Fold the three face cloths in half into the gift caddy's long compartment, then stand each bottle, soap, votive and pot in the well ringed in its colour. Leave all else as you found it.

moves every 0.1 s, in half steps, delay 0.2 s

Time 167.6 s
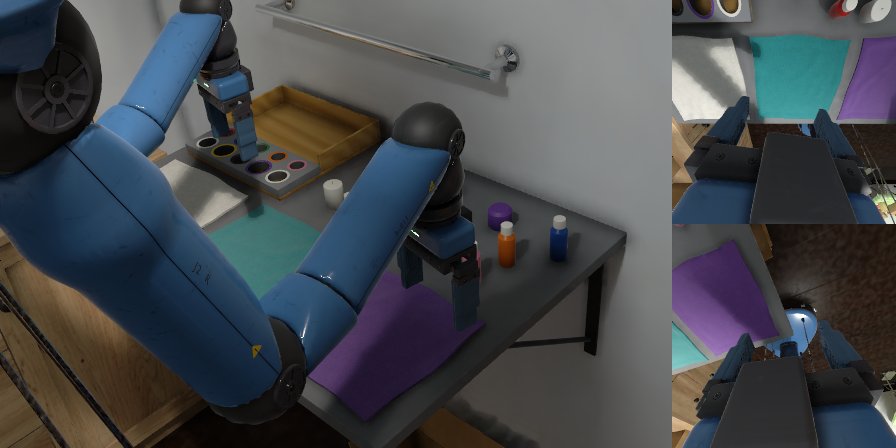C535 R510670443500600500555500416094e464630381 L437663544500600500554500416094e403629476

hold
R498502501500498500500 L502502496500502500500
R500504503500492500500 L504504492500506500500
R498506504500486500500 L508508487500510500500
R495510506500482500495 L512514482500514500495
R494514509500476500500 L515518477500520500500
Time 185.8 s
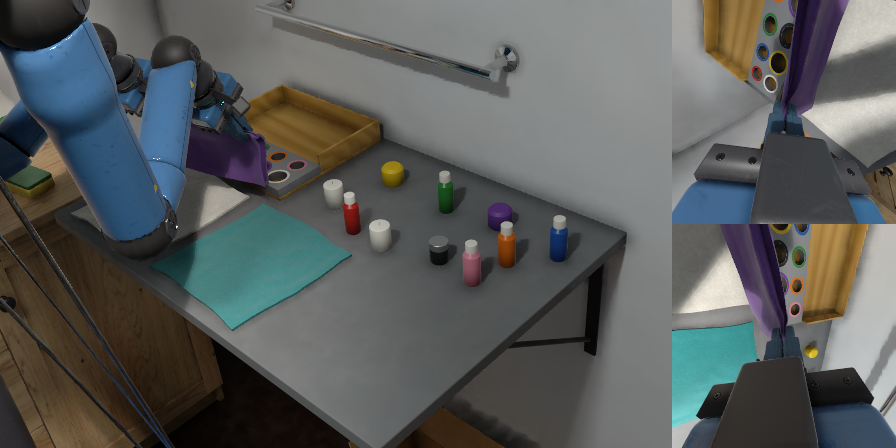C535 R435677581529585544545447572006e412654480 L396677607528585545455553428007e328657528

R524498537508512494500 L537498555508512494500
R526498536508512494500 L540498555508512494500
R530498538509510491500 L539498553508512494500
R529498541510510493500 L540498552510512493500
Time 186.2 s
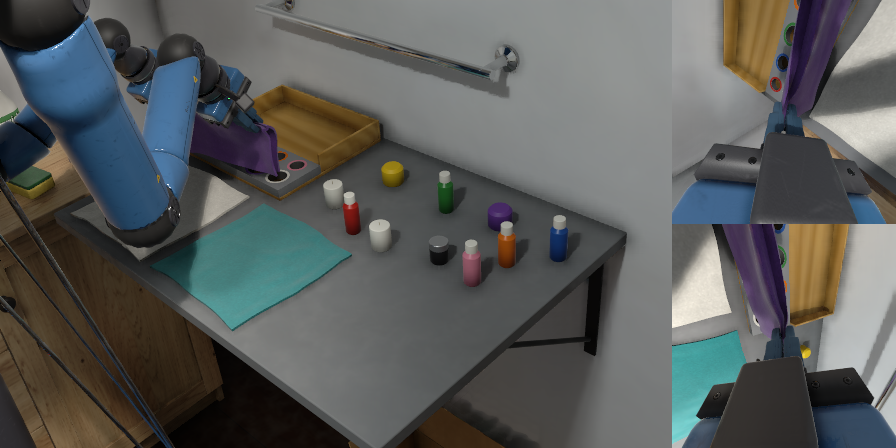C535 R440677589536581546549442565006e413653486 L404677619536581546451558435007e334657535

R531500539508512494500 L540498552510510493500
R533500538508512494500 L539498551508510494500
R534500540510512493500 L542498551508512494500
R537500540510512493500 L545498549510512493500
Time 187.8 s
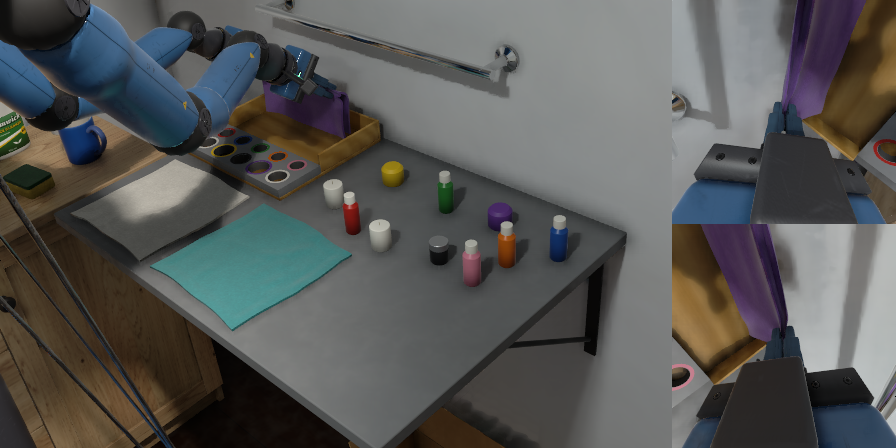C535 R474682626555565553547424545006e424634518 L441682660555565553453576455007e359643567

R519508516 L517510517502500499500
R515508514 L514508512
R511506509 L511504509
R506502505 L507502507
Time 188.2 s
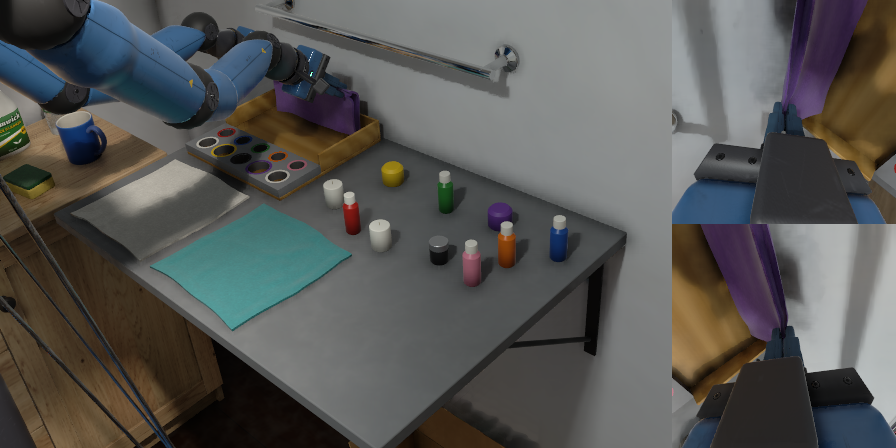C535 R479685630555565553546424545006e427627524 L446685664555564553454576455007e363639571

R502500503
hold
hold
hold
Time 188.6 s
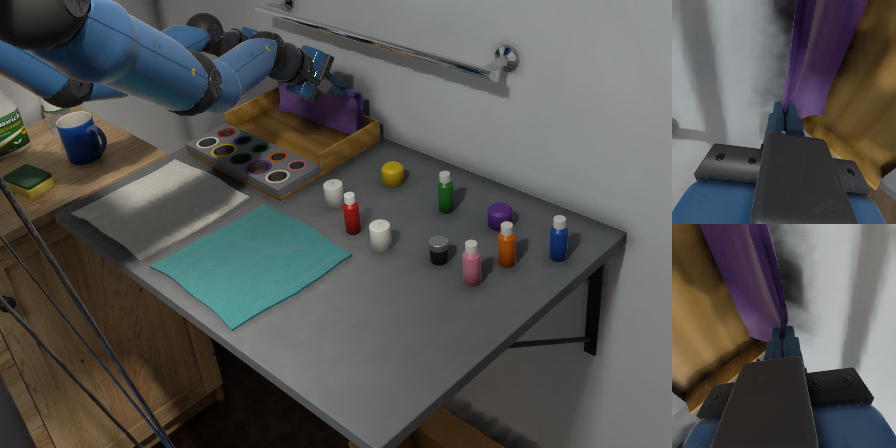C535 R479685631555565553546424545006e428625526 L447685665555564553454577455007e364638572

hold
hold
R498502497 L498502497500500500500
R494504492500500500500 L493504493498500501500
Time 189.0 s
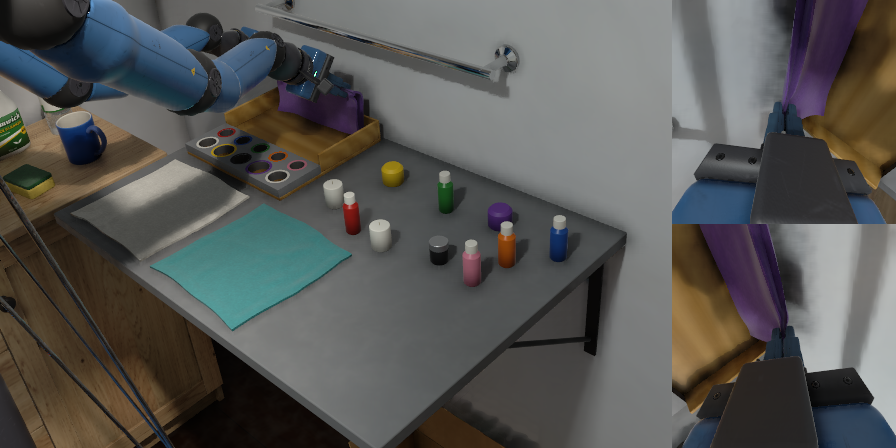C535 R479685631555565553546424545006e428625526 L447685665555564553454576455007e364638572

R489506488497500502500 L487506489497500502500
R484508485496500505500 L485506486498500504500
R483508483496500505500 L484508485496500505500
R484508485496502505500 L484508485495500506500
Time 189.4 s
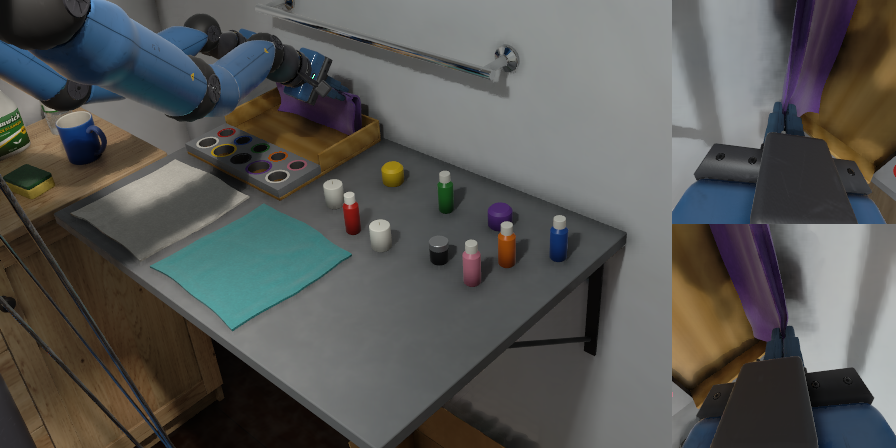C535 R477687629553567552548426547006e427627524 L445686663553567552452575454007e363639571

R484508485495502506500 L484508485495500506500
R484508485495500506500 L484510485495500506500
R484510485493500507500 L484510485493500507500
R484512485493500507500 L484510485493500507500
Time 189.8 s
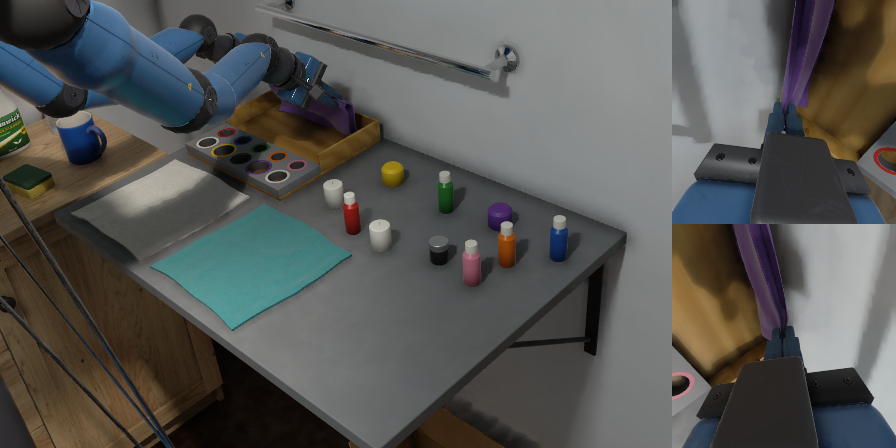C535 R474689626550571549552430549006e426630521 L441689660550571549449570451007e361641569

R487512485493500507500 L485512486491500509500
R487514485491500509500 L485514486491500509500
R488516487491500509500 L488516487491500509500
R488518487491500509500 L488518487491500509500
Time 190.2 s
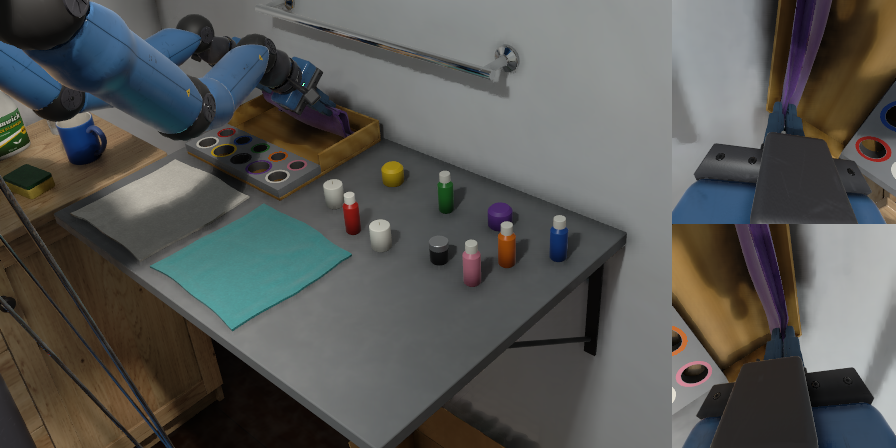C535 R470691623546577545555436553006e425632520 L438691656546577545445564446007e361642568

R490514490491502509500 L490514490493500507500
R493510493493502507500 L493510493495500506500
hold
R499500498 L499500498
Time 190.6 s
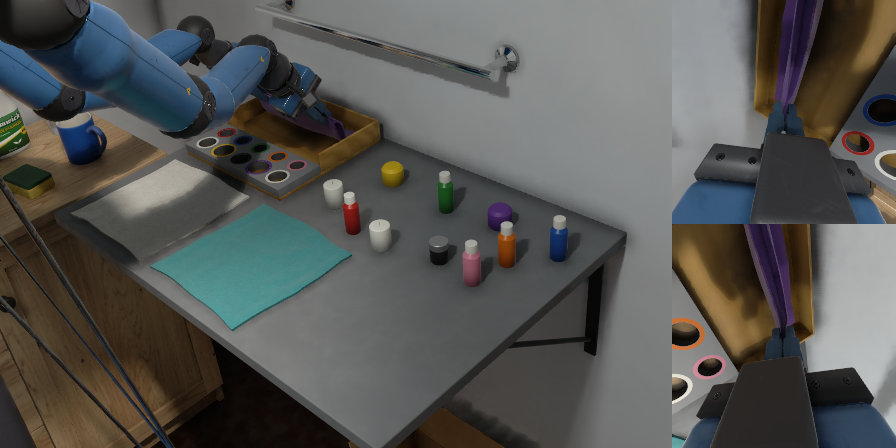C535 R468695620542582540559442556006e425631521 L435695654542581541442558443007e361642568

L499500498498500501500
hold
L500498500
hold
hold
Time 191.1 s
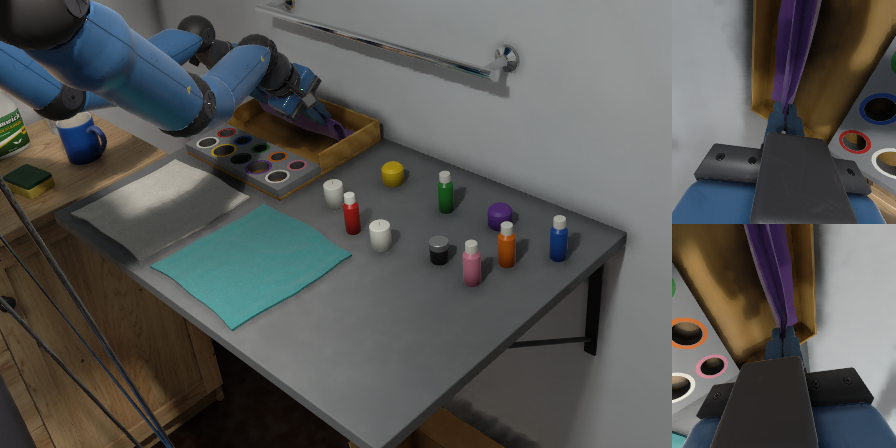C535 R468695620541582540559443557006e425631521 L435695654541582540441557443007e361641569

hold
R498504497498500501500 L496504498
R494510492 L494508495
R490514490 L491514491
R489518488498500501500 L489518488498500501500
R489520488 L486522488
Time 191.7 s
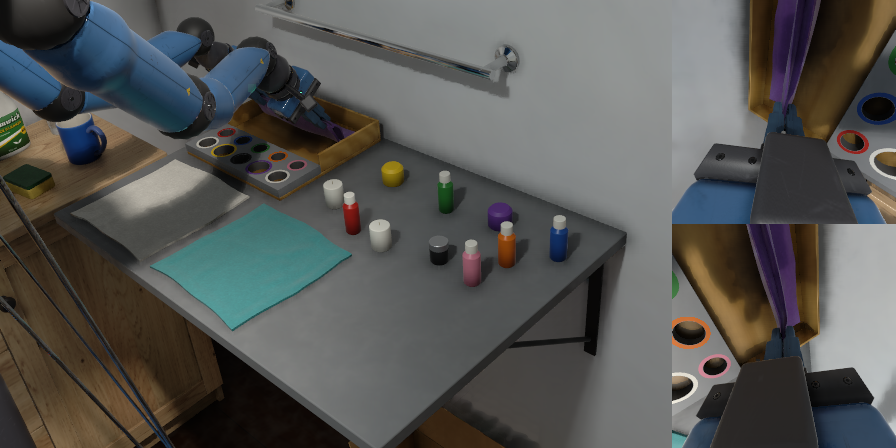C535 R467697619541582539559443557006e425632520 L434697653541582540441557443007e360642568

R489522488498500504500 L487522489498500501500
R487522489 L489522488
R489522488 L489522488498500504500
R489522488498500501500 L490522490
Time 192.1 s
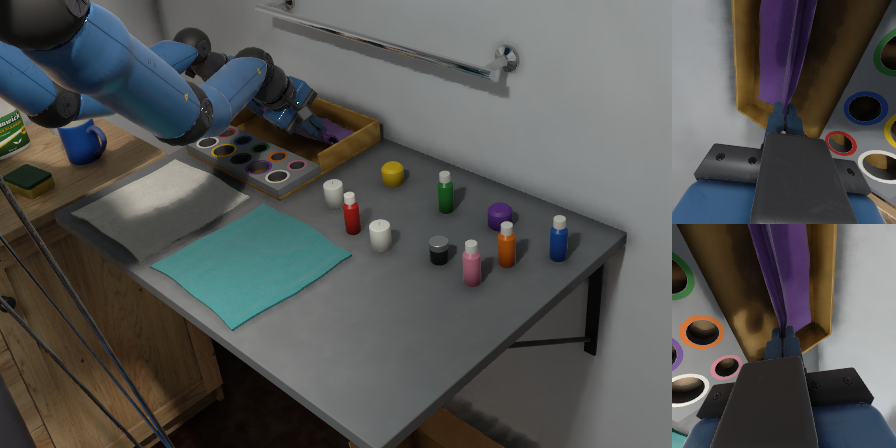C535 R464701617540583539560444557006e424633518 L432701651541583539441556442007e358644566

R490522490 L491520491
R491520491498500501500 L491520491498500501500
R493516493 L493516493
R495512496498500501500 L494512495
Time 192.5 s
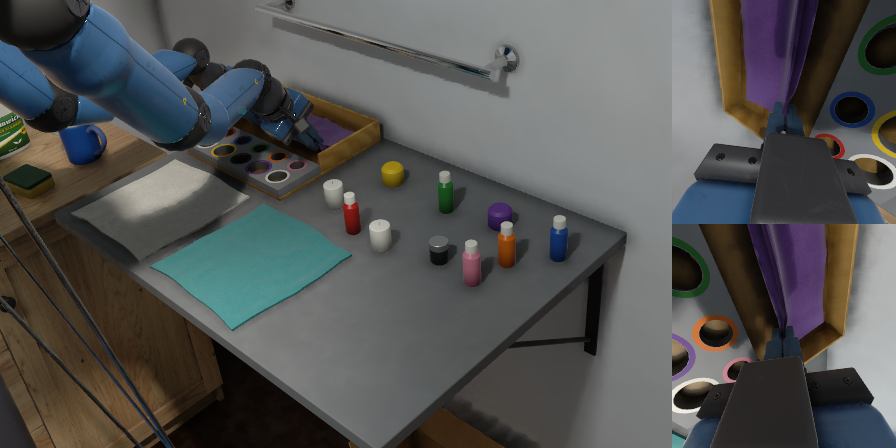C535 R462706615540583538560445558006e423634517 L430706649539583538440555442007e357645564

R498508497 L495508496
R499502498 L499504498
hold
R500498500498500501500
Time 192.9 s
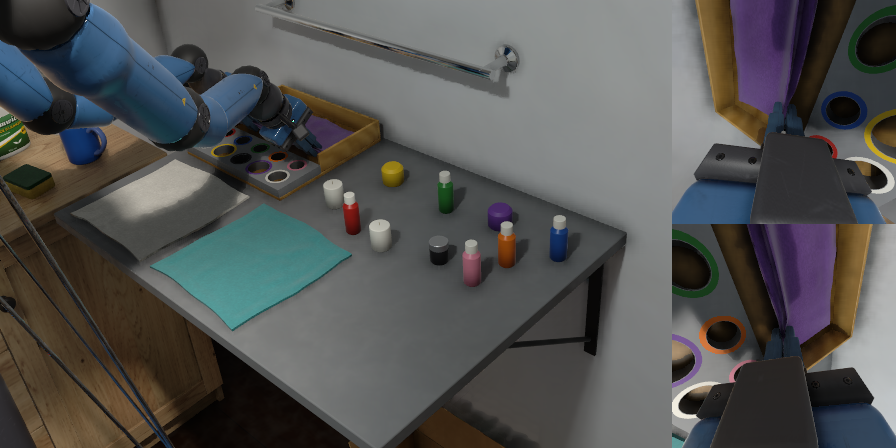C535 R462708614540584538560445558006e423634517 L429708648539584538440555442007e357645564

hold
R500500500500500500518 L500500500500502500517
R500500500 L500498500
R501496502 L501496502498500501500
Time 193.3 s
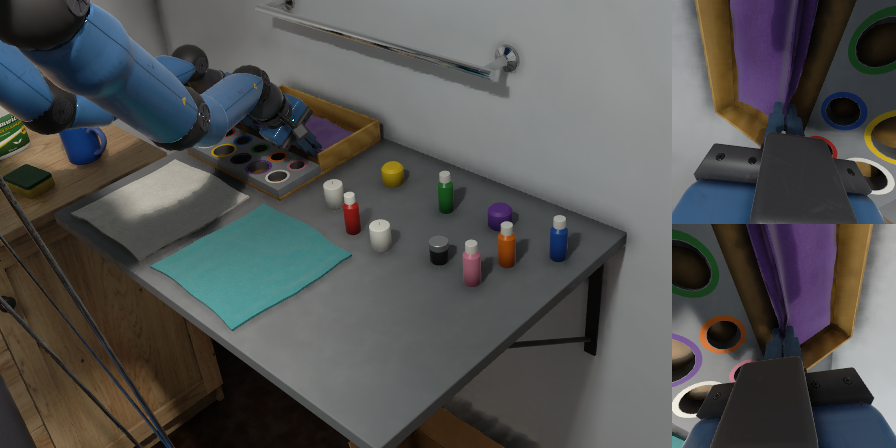C535 R462708614540584538560445558006e423634517 L429708648540583538440555442007e357645564

hold
hold
hold
R500500500
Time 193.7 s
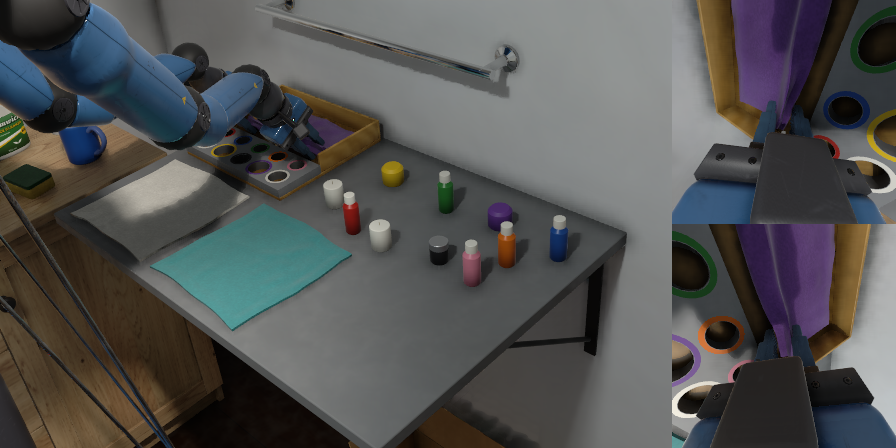C535 R462708614539584538560445558024e423634518 L429708648539584538440554442024e357645564

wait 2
R499494498 L499494498
R498490497 L498490497
R495484494 L495484494
R491476491 L490478490
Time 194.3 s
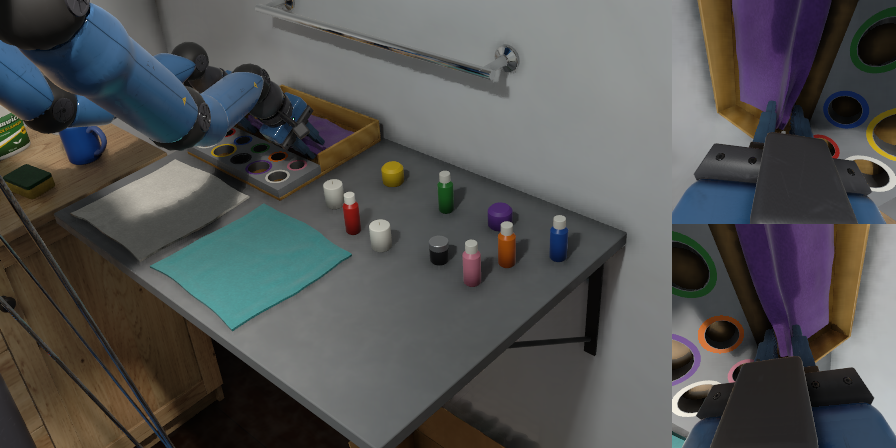C535 R462707614539584538560445558024e423635517 L429707648539584538440554442024e357645564

R485470486 L485470486
R478464479498500501503 L479464481500500500503
R470458472498500504500 L470458472497500502500
R463452465495500506505 L462452468495500506506
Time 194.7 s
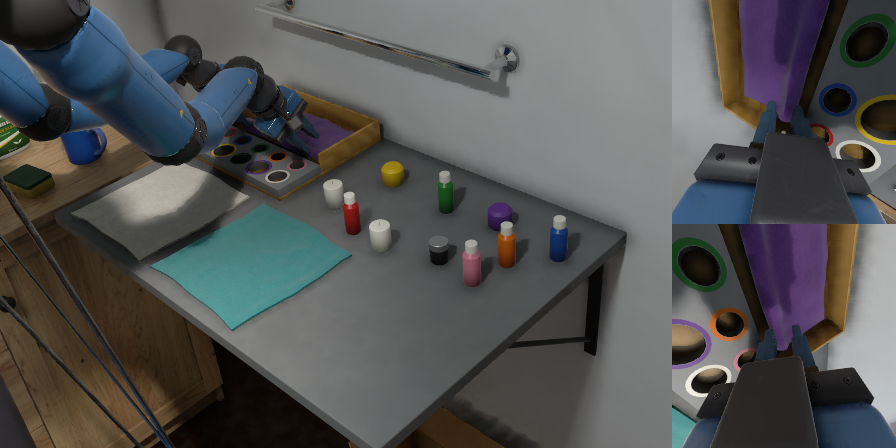C535 R459701611539584537560446559024e421639511 L426701645539584538440554442024e353648560

R453454460493500507500 L453452460493500507500
R446460455493500507500 L446460455491500509500
R442478453490500510500 L442478453490500510500
R439494453487500512503 L439494453488500514500
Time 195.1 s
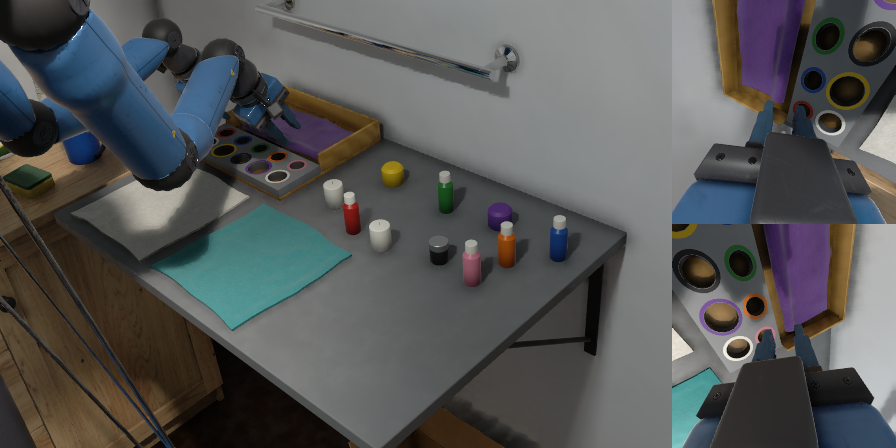C535 R449691602534587534563451561029e417645503 L416691636535587534437548439030e348652554

R438504451483500515500 L436504450485500516500
R435506451483500517500 L434506449485500516504
R434508449483502517500 L431508449485500516500
R431508449485502516503 L430510447483500517505
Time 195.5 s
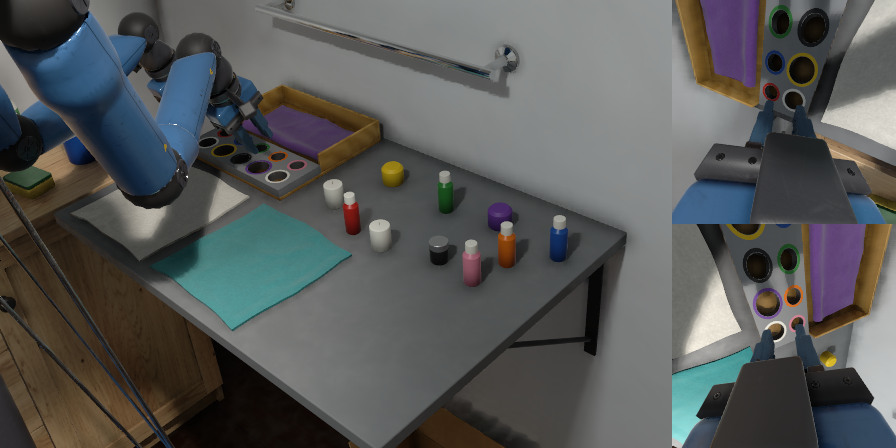C535 R435691592525594524567465565032e414648499 L402690626525594525433535435030e342654548

R432510448485500516500 L431510449483500517500
R435510451483500517500 L432510450483500517500
R442512453485500516500 L439512453485500516500
R445514458485500513500 L447514457486500515500
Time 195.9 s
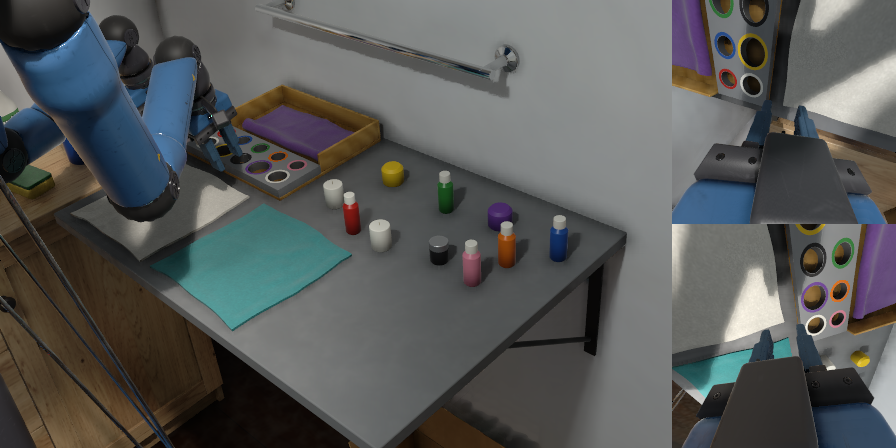C535 R420692581513598513571481568035e411650494 L387692614514598513429519432035e337656542

R452522461488500511500 L452522461488500511500
R457530464491500509500 L456530463491500509500
R465534469493500507500 L462534468493500507500
R470534472495500506500 L468534473495500506500
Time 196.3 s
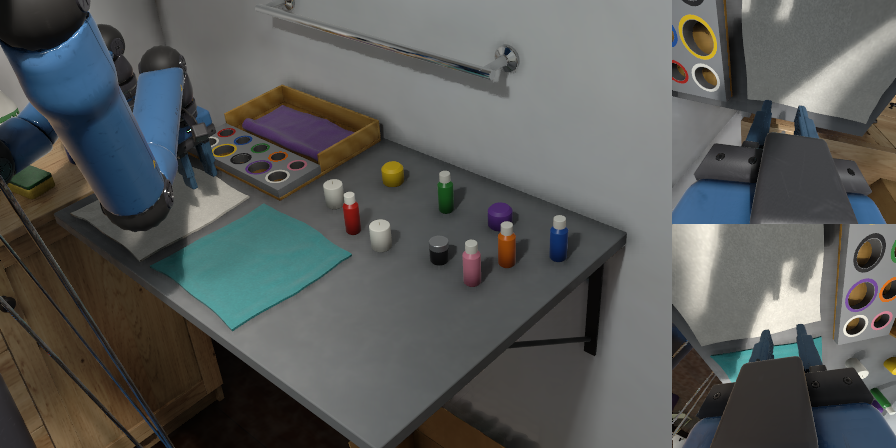C535 R410697572505600505572493569035e409651490 L376697605505600505428507431035e333657536

R476532478496500505500 L478532479495500506500
R482526486496500505500 L484526485
R487520489 L489522488497500502500
R491514491497500502500 L491516491
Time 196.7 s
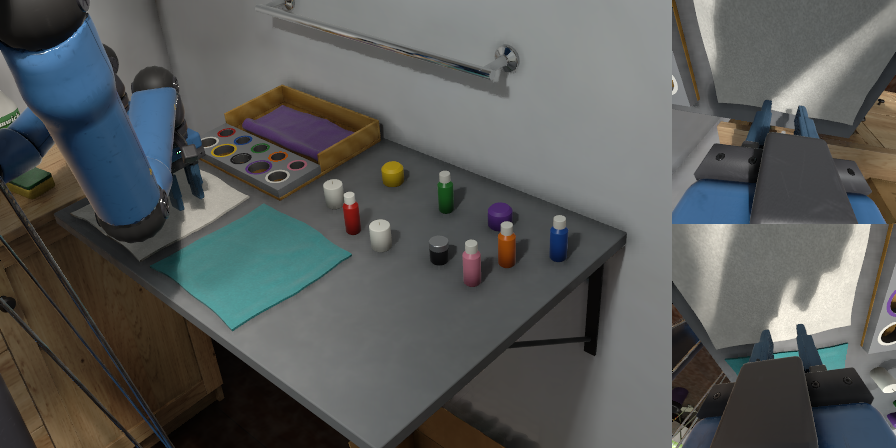C535 R404704567501600501572499569035e409652487 L370704601501600501428502431035e330657531

R494508495
L499500498
hold
hold
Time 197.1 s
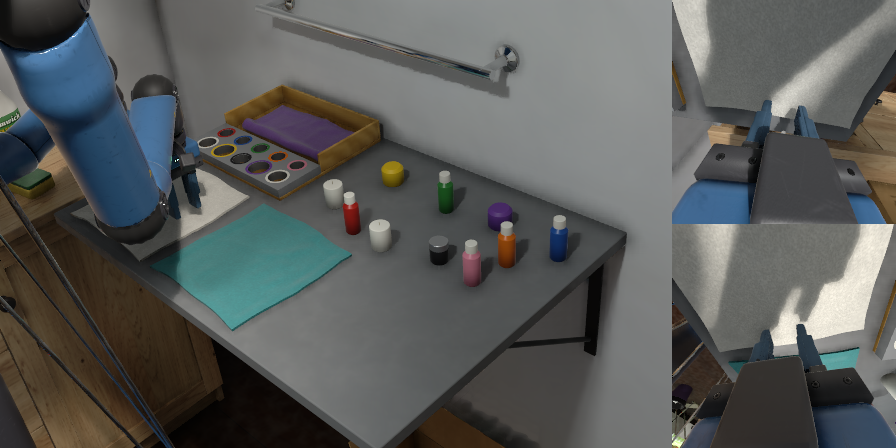C535 R403706566500600500572500569035e408652486 L369706600501600500428501430035e330657530

R500504500 L500506500
R500512500 L499512498
R500518500 L499518498
R500522500 L499522498
R500522500 L499522498
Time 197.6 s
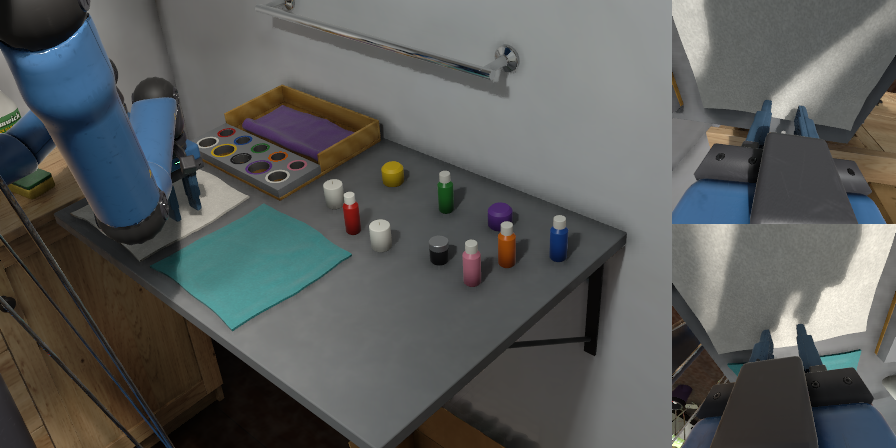C535 R403709566500600500572500569035e408652486 L369708599501600500428501430035e329657530

R499518498 L500518500
R499512498 L500512500
R500508500 L500508500
R500506500
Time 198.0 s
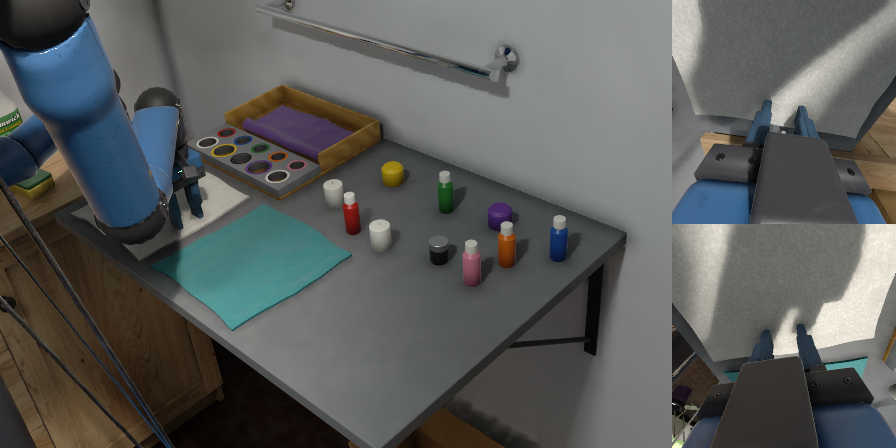C535 R403712566500600500572500569035e408653486 L369712599500600500428500430035e329657530

hold
L500506500498500501500
hold
R499506498500500500495 L500506500500500500495
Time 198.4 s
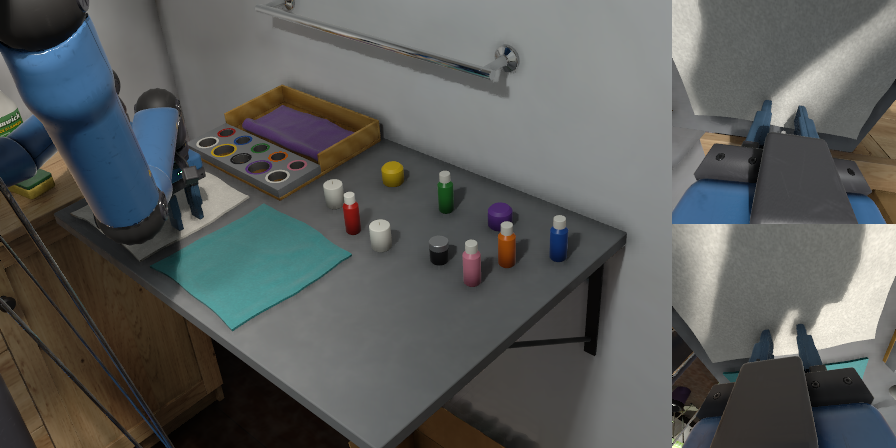C535 R403713566500600500572500569035e408652486 L369712599500600500428500430035e329657530

hold
hold
hold
hold
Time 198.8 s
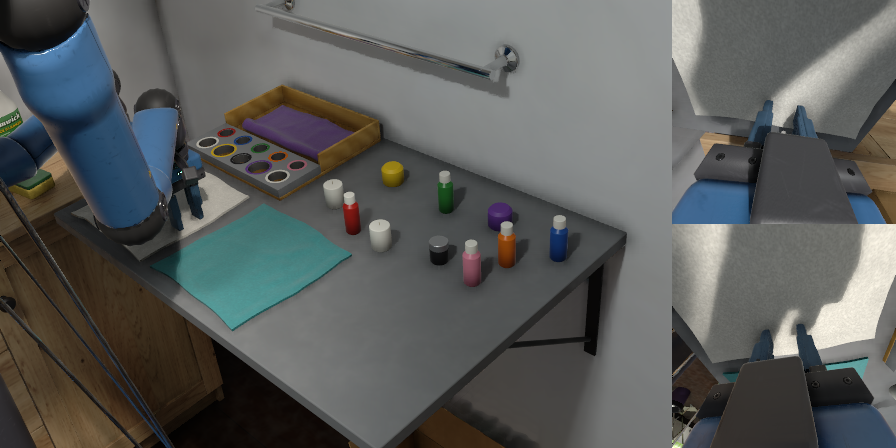C535 R403713566500600500572500569031e408653486 L369712599500600501428501430030e329657530

hold
R502506499500500500493 L500506500498500501494
hold
L500506500500500500497
R500506500498500501493 L500506500500500500493
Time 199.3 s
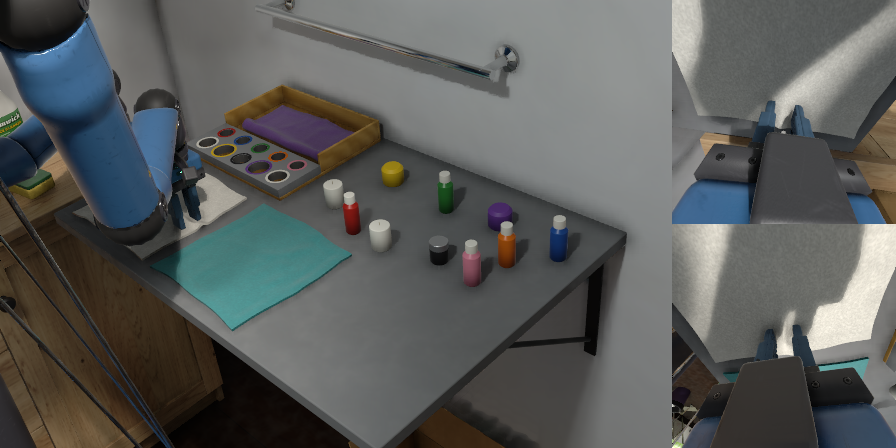C535 R402713566500600501572499569025e408653486 L369712599500600500428500430025e329657530

hold
hold
R502506499500500500491 L499506498498500501491
R502506499500500500491 L499506498498500501491
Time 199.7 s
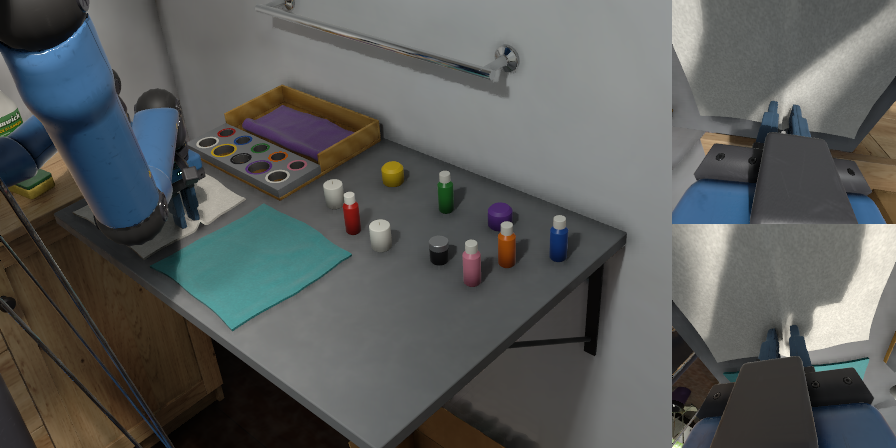C535 R402713566500600500572500569018e408653486 L369712599500600501428501430019e329657530

R502506499499500498495 L499506498498500501495
R502506499499500498495 L499506498498500501495
L497506500500500500495
hold
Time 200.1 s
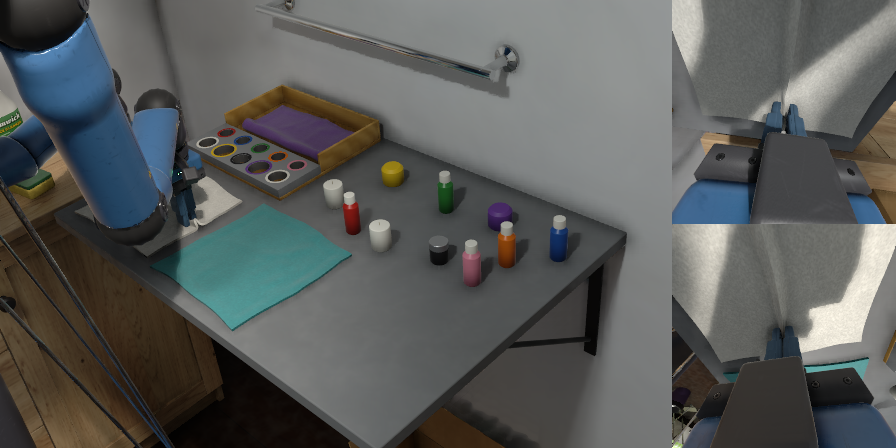C535 R402713566500600500572500569005e408653486 L369712599500600500428500430011e329657530

hold
R502506499498500501490
hold
hold
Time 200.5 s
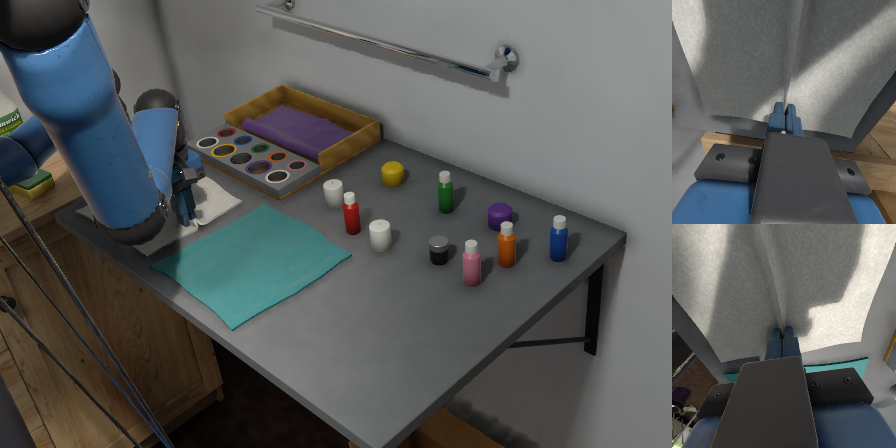C535 R402713566500600500572500569005e408653486 L369712600501600501428501430005e329657530

L498508497498500501490
hold
hold
hold
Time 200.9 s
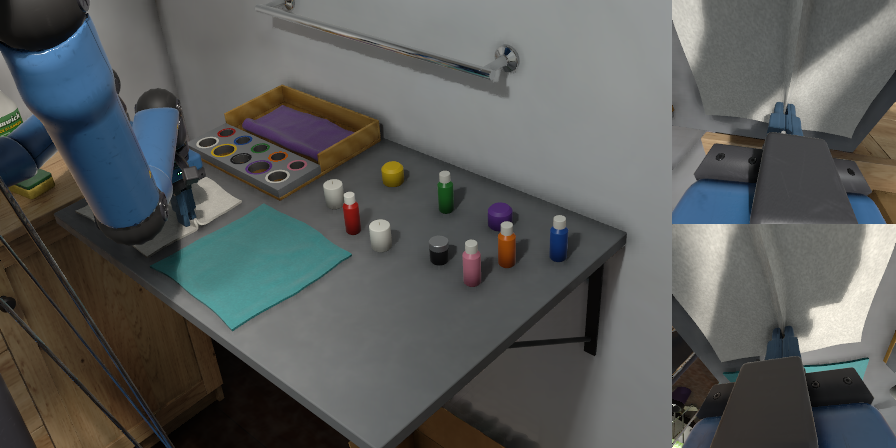C535 R403713566500600500572500569004e408653486 L369712600501600501428501430004e329657530

R500500500 L498502497
R500494500500500497500 L498496497
R502486499 L499486498500502500500
R500476497502500499500 L500476500
R499468498502500499500 L499468498502500499500
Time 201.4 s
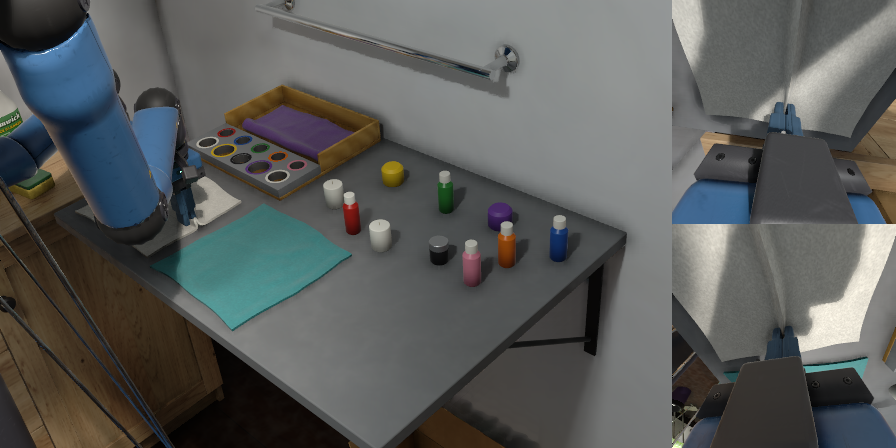C535 R402712566501600500572499569004e408653486 L369712599501600500428501430004e329657530

R499464498503500498500 L500464500503500498500
R502460499502500496500 L500460500503500498500
R503456500502500496500 L501456502503500498500
R502454503505500494500 L501454502505500494500
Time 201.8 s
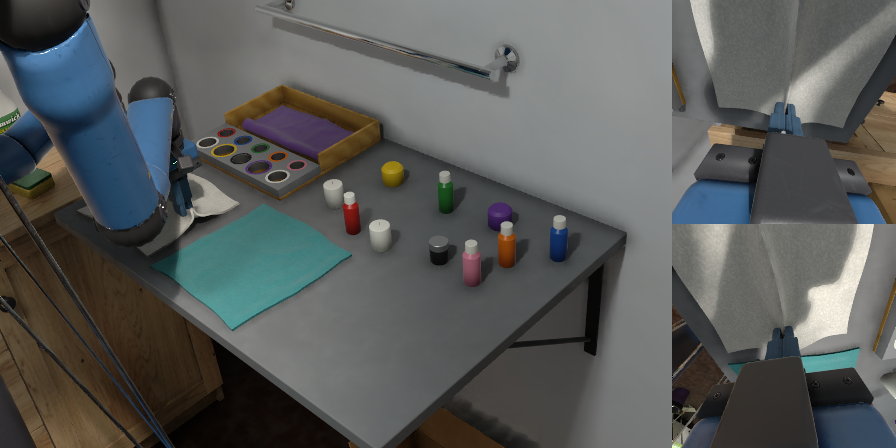C535 R402704565502600502572497569004e408653485 L369704599502600502428503431004e329657529

R502454503509500491500 L502454503509500491500
R504452502511500487500 L504452505512500489500
R508450504514500485500 L507448507514500485500
R510448507515500484500 L511448509517500483500
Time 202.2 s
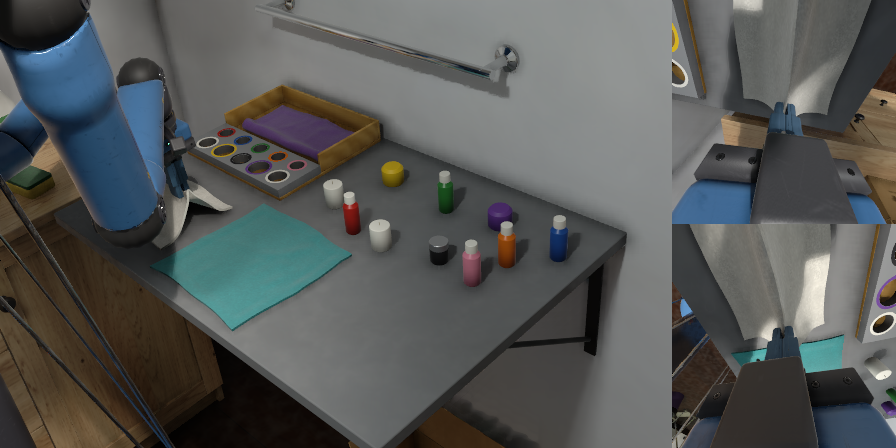C535 R403694566507599507572490569004e407653484 L370694600507599507428510431004e328657528

R513450511515500484500 L513450511517500483500
R515454511514500482500 L515454511515500484500
R517460513516500481500 L517460513515500484500
R517468513517500483500 L518468514515500484500
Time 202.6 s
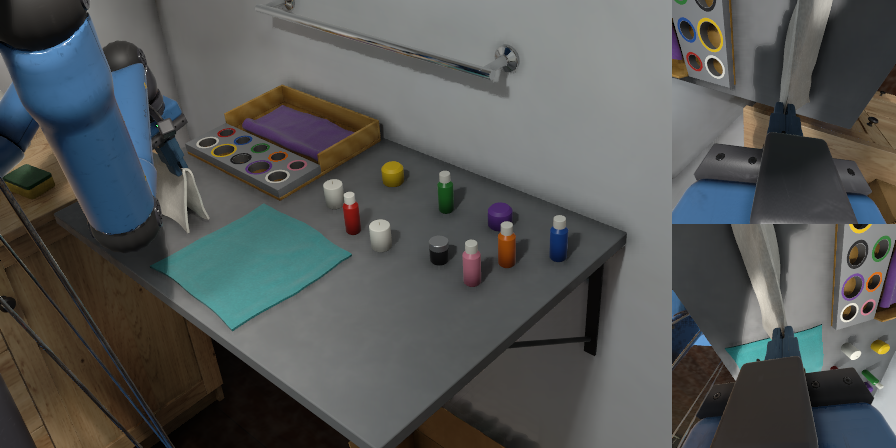C535 R406683568519596518570474567004e406653483 L372683602519596519430527433004e327657525

R519476513515500484500 L518476514515500484500
R525486517514500485500 L523486518514500485500
R530492521512500489500 L531492522512500486500
R537496527510500490500 L539494531512500489500
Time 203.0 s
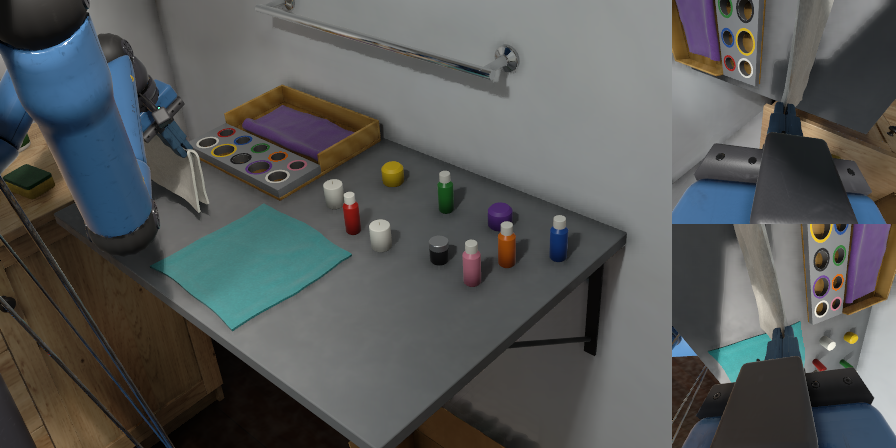C535 R410676571530591529565458563004e406654481 L376676605530591529434542437004e326657523

R547496535511500487500 L547496538510500490500
R556496543511500487500 L556496543510500490500
R561494547510500490500 L560494548512500489500
R565494552510500490500 L564494550512500489500
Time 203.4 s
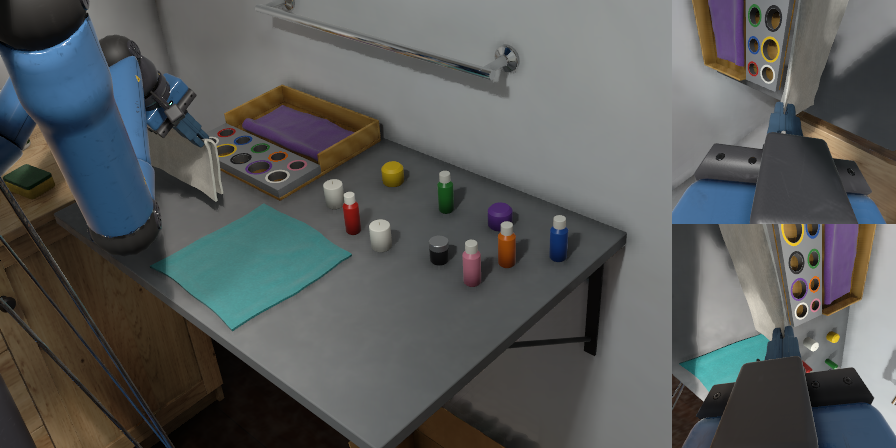C535 R419675578538585536561448560004e407653483 L386675612537586536438552441004e328657528

R569496554512500489500 L567496555511500487500
R570494556512500489500 L570496556511500487500
R570494556512500489500 L571494557512500489500
R568496557511500487500 L568494557510498490500
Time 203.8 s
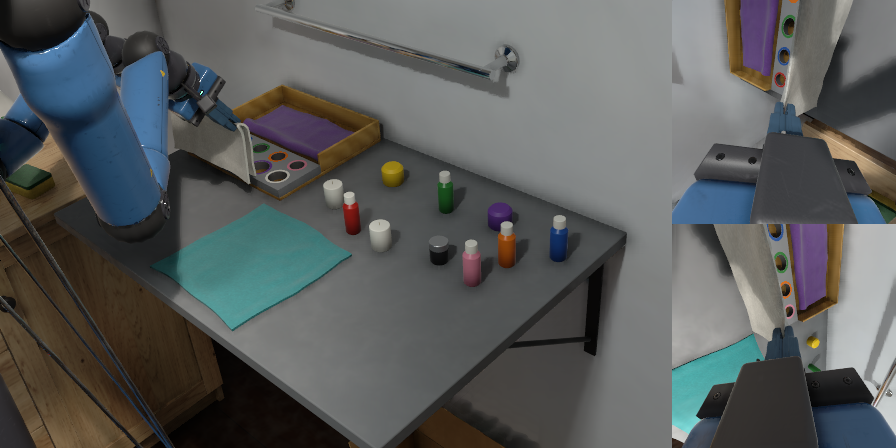C535 R433675589543580542557439555004e410652489 L400674624544579542443561445004e334656537

R566496554511500487500 L564496555510498490500
R562496551510500490500 L561496550512500489500
R558496549510500490500 L557498548510500490500
R555500549510500490500 L555500549510500490500
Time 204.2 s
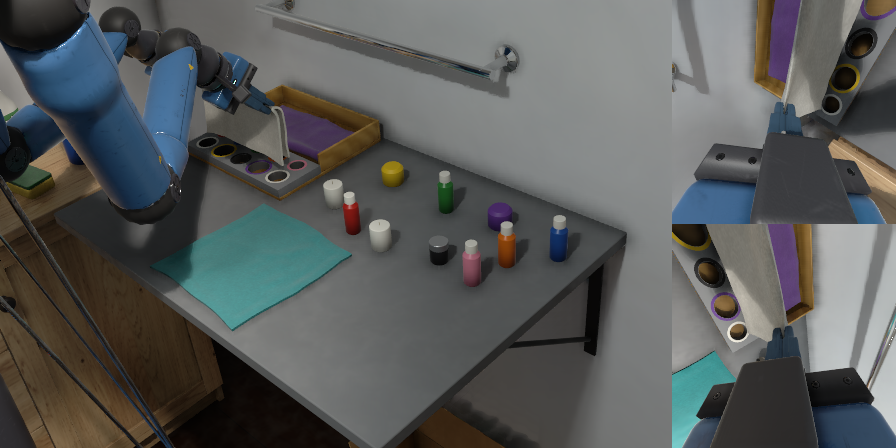C535 R448674602550573548552431551004e414648497 L415674636549573548448569449004e342654547

R554504547510500490500 L552504549510500490500
R552504549510500490500 L552506549510500490500
R552506549510500490500 L551506550509500491500
R548508546509500491500 L547508548509500491500
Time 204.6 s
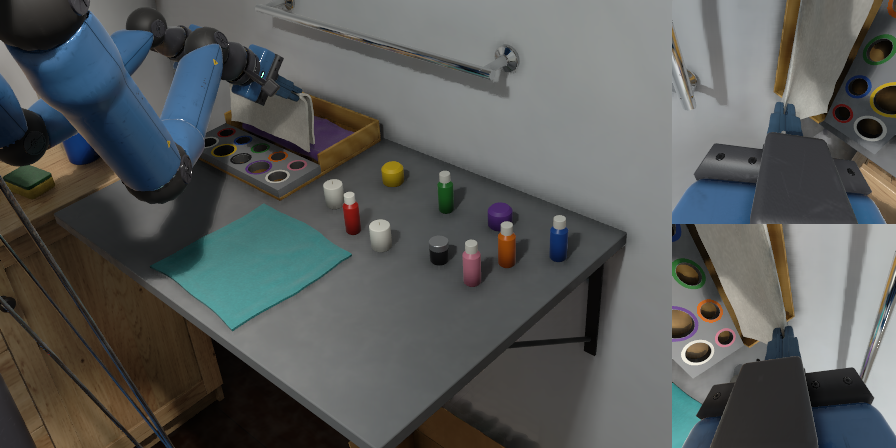C535 R460674612555566552547424546004e417644504 L427674646554565553453576455004e348651554

R543508543508500494500 L543508543509500491500
R540508538506500495500 L539508536
R535508531 L532508531503500498500
R529508526 L527508527
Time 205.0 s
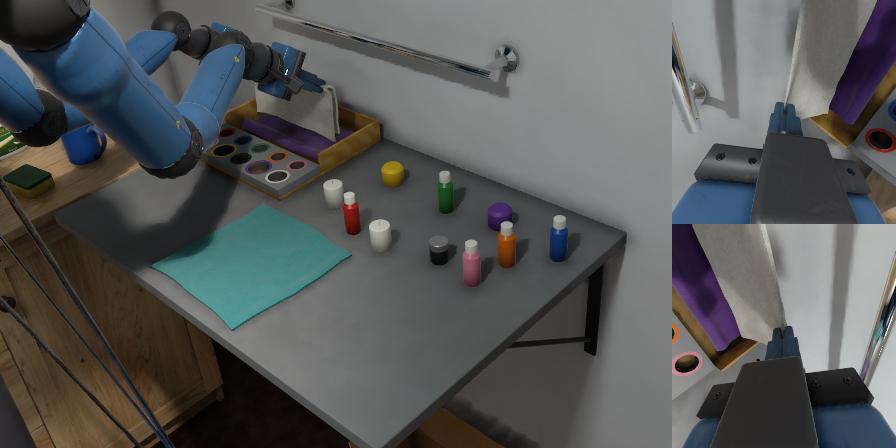C535 R471676622558559556543420541004e421639512 L438676657558559556458581459004e355647562

R525508524502500499500 L525508524502500499500
R520506520 L520508520
R517504517502500499500 L516506515502500499500
R513504511 L511502512
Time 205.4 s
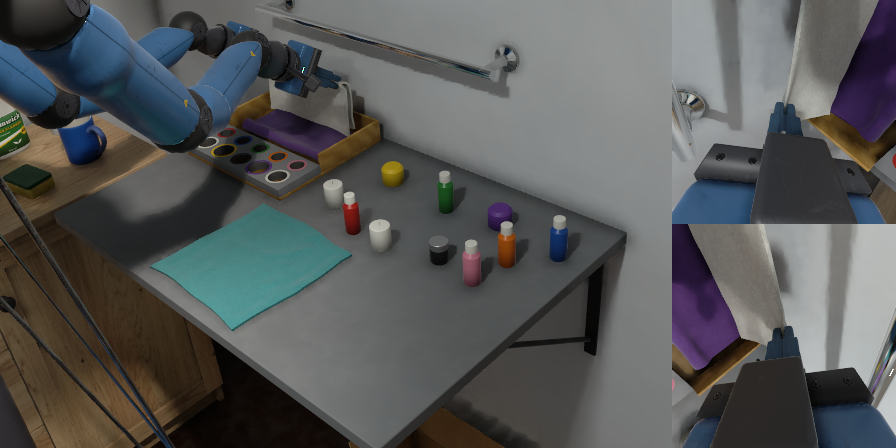C535 R477678629559558557542419540004e425633519 L444678663559558556458581460004e360642568

R509502506 L507502507
L504500505
R500498500
hold
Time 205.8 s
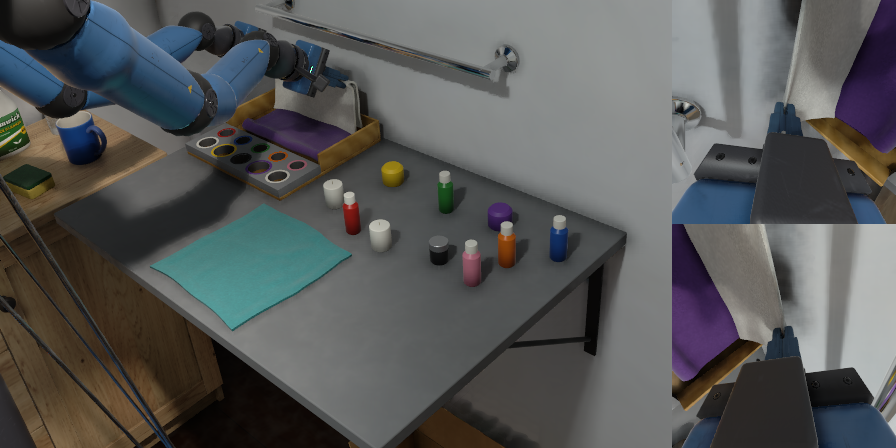C535 R480679631559558557542418540004e426630521 L447679665559558557458582460004e362640570

hold
hold
hold
R503494500503500498500 L501494502502500496500
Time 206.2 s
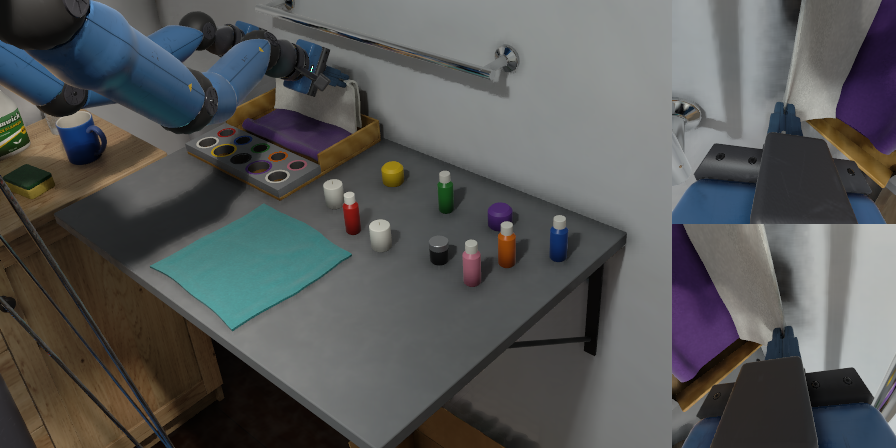C535 R479679631559558557542418540004e426630521 L447679665559558557458582460004e362640570

R505490504504500495500 L504490502504500495500
R506492505504500495500 L506490505505500496500
R507494507505500496500 L509494509505500496500
R506498505 L507500507
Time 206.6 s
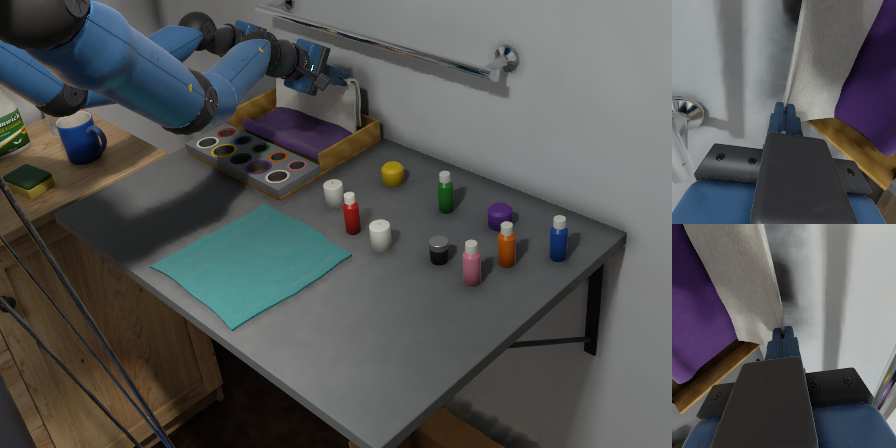C535 R480678632560556558540417539004e426629522 L447678666560556557460583461004e362640570

R504504502 L502504503
R498510497497500502500 L495508496497500502500
R490512490494500505500 L487512489495500506500
R484510485491502509500 L484512485491500509500
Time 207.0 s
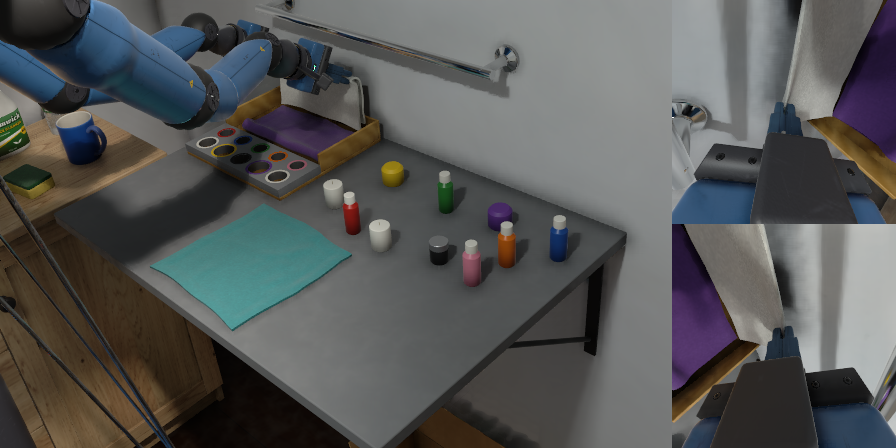C535 R481679632560555558540416538004e427628523 L448679667561555558461584462004e362640571

R482508481490502510500 L483508483490500510500
R482508481490500510500 L482506481491498511500
R482510481490500510500 L482508481491498511500
R482508481490500510500 L482510481490500510500
